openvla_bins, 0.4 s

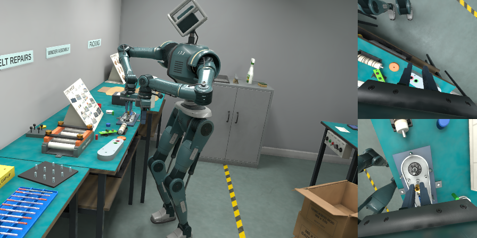R -321 -49 1952, -12 95 30, -99 -12 0, 13. L -185 9 1574, -12 95 30, 25 32 -91, 27. Base. Camera 644, 12 -95 -30

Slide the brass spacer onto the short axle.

127 134 130 128 128 128 18 128 128 128 128 128 128 62 128 128 128
